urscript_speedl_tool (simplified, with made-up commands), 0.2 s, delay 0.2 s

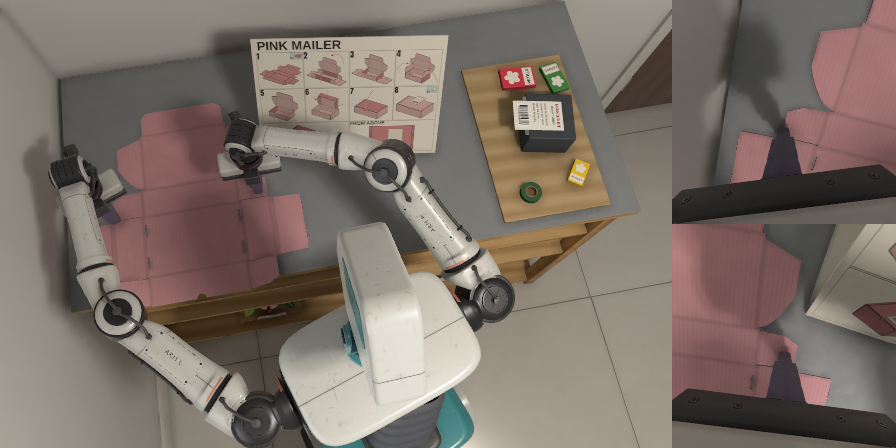R -183 1358 554, 0 100 0, 98 0 19, 0. L -515 1358 478, -1 100 0, 84 1 54, 0. Base. Camera 1373, 0 95 32, 100 0 0

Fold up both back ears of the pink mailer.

right: speedl(in_tool([0.034, 0.044, 0.005, 0.02, 0.00, -0.32]), a=5)
right: rq_move(255)
left: speedl(in_tool([-0.080, 0.027, 0.005, -0.02, 0.01, 0.11]), a=5)
left: rq_move(255)
set_base([0.000, 0.000, 0.00])
